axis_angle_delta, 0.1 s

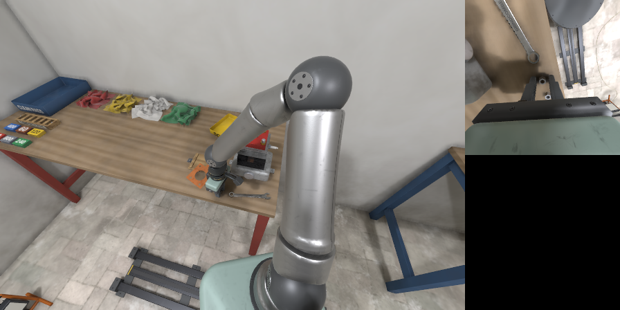R 403 122 15, 0 0 -100, -80 59 0, 26. Head -10 48. Camera 10 137 680, 65 -11 -75, -17 -99 0

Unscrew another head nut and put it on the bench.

position: 0.0 0.0 0.3
head: -0.1 0.0
